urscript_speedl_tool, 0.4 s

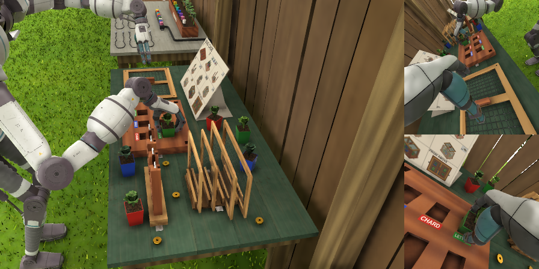R -118 870 1270, 2 100 -1, 98 -1 20, 52, tips 22 19 153, 33 92 155, 9 91 154. L -301 764 1808, 0 100 0, -37 0 93, 119, tips 22 14 152, 30 -130 154, 6 -130 154. Base. Camera 939, 2 58 82, 100 -3 0

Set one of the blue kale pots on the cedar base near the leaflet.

speedl(in_tool([0.000, 0.000, 0.000, 0.00, 0.00, 0.00]), a=5) # right
rq_move(109) # right
set_thumb([-0.003, -0.013, 0.000]) # right
set_index([0.000, 0.022, 0.000]) # right
set_middle([0.000, 0.023, 0.000]) # right
speedl(in_tool([0.000, 0.000, 0.000, 0.00, 0.00, 0.00]), a=5) # left
rq_move(0) # left
set_thumb([0.000, 0.000, 0.000]) # left
set_index([0.000, 0.000, 0.000]) # left
set_middle([0.000, 0.000, 0.000]) # left
set_base([0.000, 0.000, 0.000])
